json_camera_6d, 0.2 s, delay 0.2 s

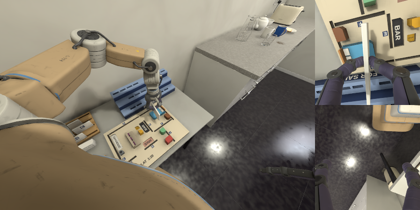R 392 228 309, 0 62 78, -88 -37 30, 126, tips 0 -74 146, 0 74 147. L -19 19 661, 3 61 79, -89 38 -26, 1, tips 0 8 145, 0 -10 146. Base. Head 29 52. Camera 665, 0 -62 -79
{"right": {"position": [0.392, 0.228, 0.309], "rotation": [-0.477, 0.691, -0.543, -0.879, -0.372, 0.299], "gripper": 0.126, "thumb": [0.000, -0.074, 0.146], "index": [0.000, 0.074, 0.147]}, "left": {"position": [-0.019, 0.019, 0.661], "rotation": [0.463, 0.697, -0.548, -0.886, 0.382, -0.263], "gripper": 0.001, "thumb": [0.000, 0.008, 0.145], "index": [0.000, -0.010, 0.146]}, "base": [0.000, 0.000, 0.000], "head": [0.498, 0.902]}

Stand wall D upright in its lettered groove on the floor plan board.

{"right": {"position": [0.393, 0.229, 0.309], "rotation": [-0.477, 0.690, -0.544, -0.879, -0.373, 0.298], "gripper": 0.126, "thumb": [0.000, -0.074, 0.146], "index": [0.000, 0.074, 0.147]}, "left": {"position": [0.064, -0.004, 0.684], "rotation": [0.602, 0.631, -0.488, -0.798, 0.501, -0.336], "gripper": 0.000, "thumb": [0.000, -0.017, 0.129], "index": [0.000, 0.028, 0.120]}, "base": [0.000, 0.000, 0.000], "head": [0.495, 0.903]}
